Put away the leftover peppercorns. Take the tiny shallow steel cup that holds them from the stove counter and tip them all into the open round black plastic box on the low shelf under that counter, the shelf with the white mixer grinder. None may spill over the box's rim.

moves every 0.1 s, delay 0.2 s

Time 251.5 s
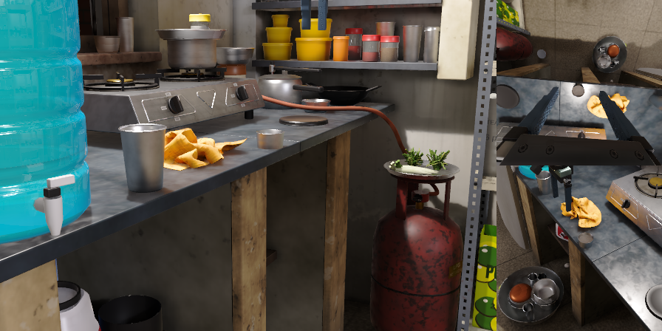C513 R536499560500600500452500412080e526453488

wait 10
R500502500501498499500
R499506500503494497500e498499491
R499511500505489494500e496501483
R498515499508485491500e494509478
R497522499511479488500e492522470
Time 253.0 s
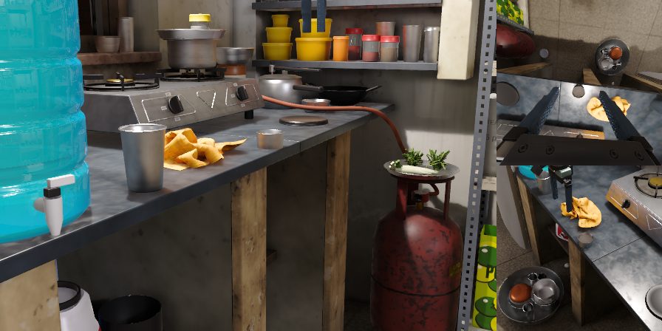C513 R536501560503600503458504409080e526453486

R495526500513473486500e492535461
R494529500516469483500e496542456
R494531501517467482500e502547451
R493532500517467482500
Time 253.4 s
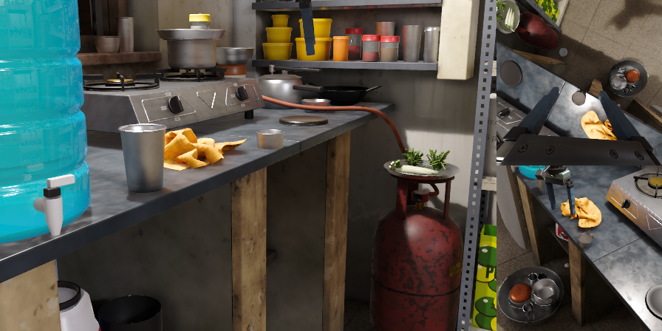C513 R535510560517595524495526403080e523463473

R491531500517466482500
R491532500517466481500
R490531500517466481500
R489530499517466482500
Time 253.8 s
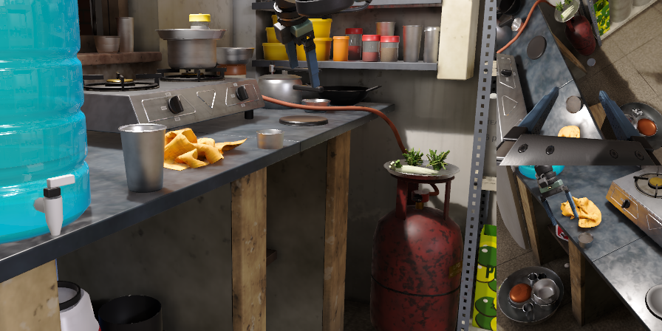C513 R531525560521579558551542425080e526484452

R488530498517466482500
R487531497517466482500e558558482
R487531497516467482500e566556492
R488529496515469483500e567548501
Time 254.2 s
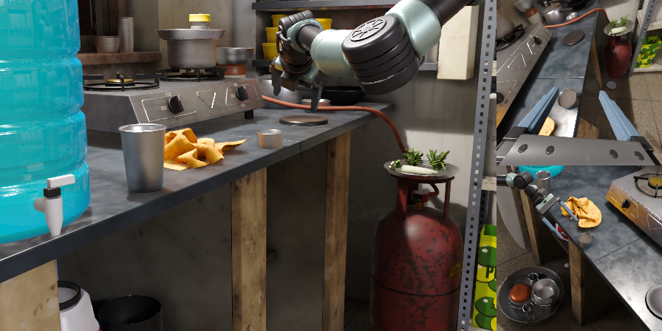C513 R526539559502556583590535474080e544509436

R488526496514471485500
R489522496512476487500
R492518497509482490500
R495513497505488493500
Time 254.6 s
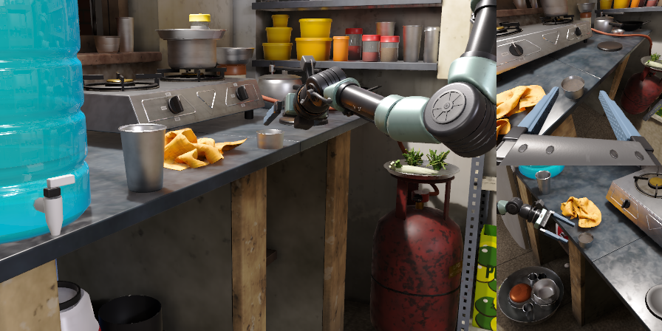C513 R521551558474538589597511523080e573530436

R497507498503493496500
R498503499501497498500
hold
R500501500
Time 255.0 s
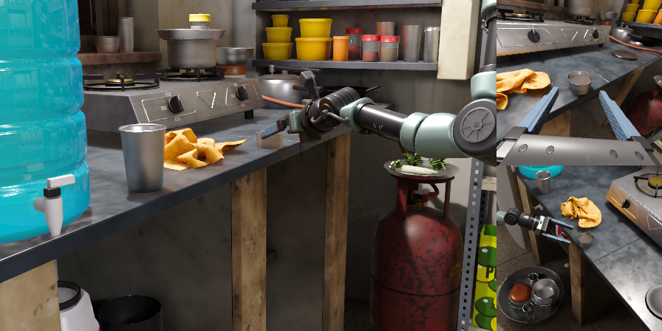C513 R519555557463534587592500539080e584535439

hold
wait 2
R499501503
R497502508
R495504515
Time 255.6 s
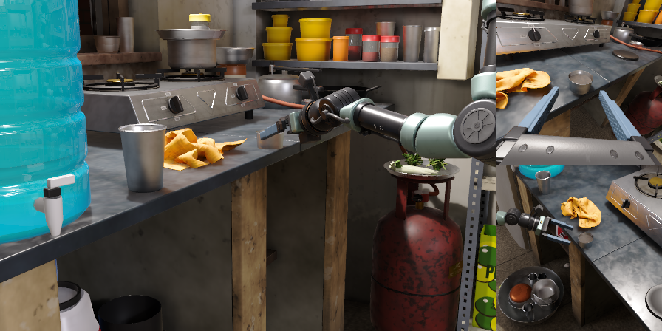C513 R519555557463534586592500539080e585536439

R492506521
R491508524
R491509525
R491508521e506507532
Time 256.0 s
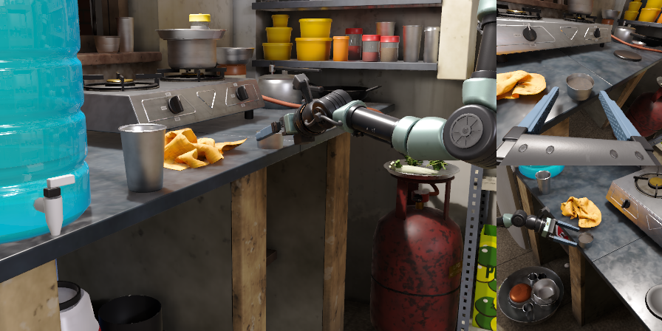C513 R516558565463534586592500539080e584538447

R493506517
R495504512
R497503507
hold
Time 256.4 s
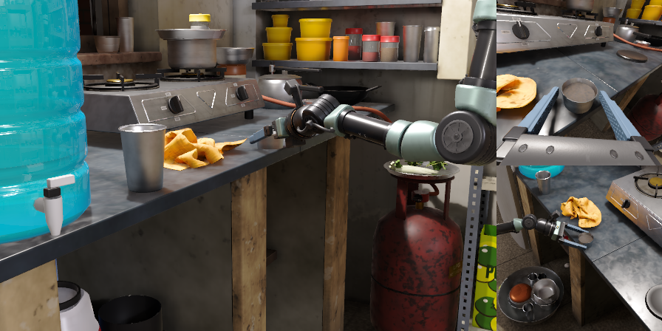C513 R513561573463534587592500539080e585541460

hold
R500500500500499500465
hold
hold
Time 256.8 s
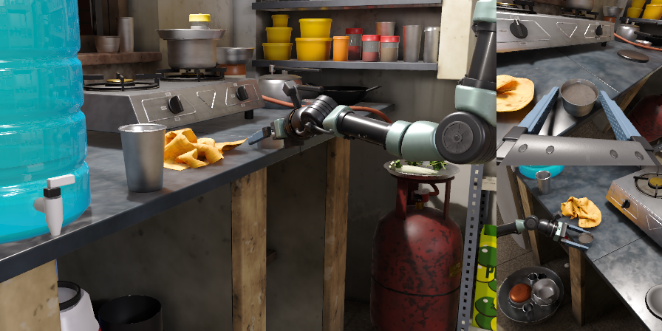C513 R512561574463534586592500539080e587541464

hold
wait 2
R500497500
R501492499
R504485494
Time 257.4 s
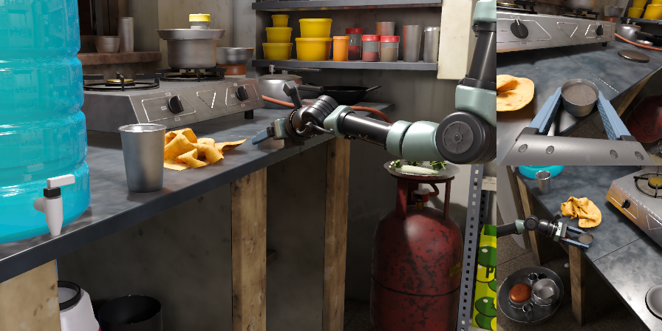C513 R512561574463534586592500540062e587541464

R508480487500499501500
R509477476500498501500
R509477466500497500500
R505481457500495499500
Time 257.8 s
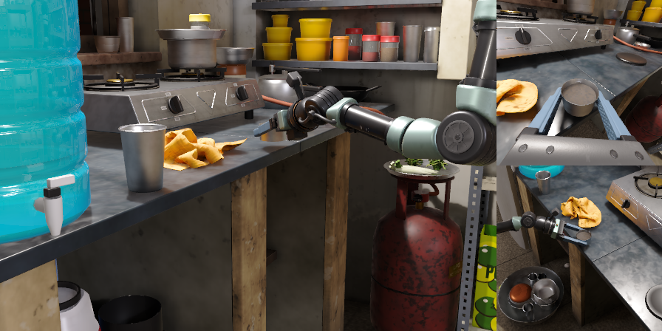C513 R514555572462534586591500541062e586541458

R500485449501494499500e511486455
R495488445501493500500e514483455
R492490443500493500500e513479456
R489491443500495500500e510473455
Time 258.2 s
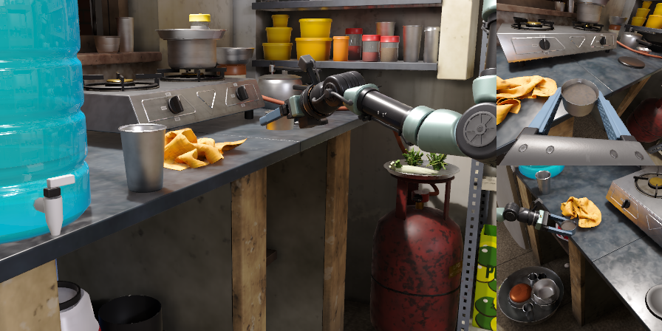C513 R516547553456534583588500547062e587536439

R488493444500496500500e507467455
R488495449500497501500
R490496457500498501500
R492497469
